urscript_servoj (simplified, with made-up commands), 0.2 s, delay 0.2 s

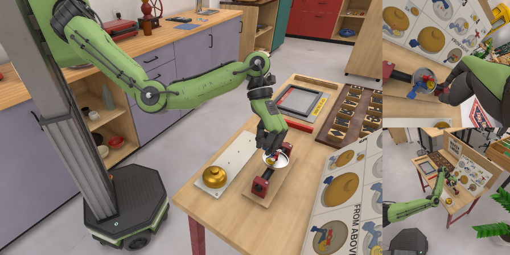R joints 35 47 69 -101 52, 465 -623 986, -24 -3 -97, 12 -99 0, 8, tips 16 31 125, 16 63 126, 7 44 74, -10 40 66. Torso joints 738. Base. Camera 123 -966 1416, 28 74 -61, 92 -39 -5
servoj([0.6041, 0.8259, 1.1975, -1.7659, 0.8989])
rq_move(235)
set_thumb([0.016, 0.031, 0.125])
set_index([0.016, 0.063, 0.126])
set_middle([0.007, 0.044, 0.074])
set_ring([-0.010, 0.040, 0.066])
set_torso([0.738])
set_base([0.000, 0.000, 0.0000])

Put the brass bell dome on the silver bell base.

servoj([0.3858, 0.8620, 1.4291, -1.8930, 0.7452])
rq_move(234)
set_middle([0.007, 0.044, 0.075])
set_ring([-0.010, 0.041, 0.065])
set_base([0.000, 0.000, 0.0004])
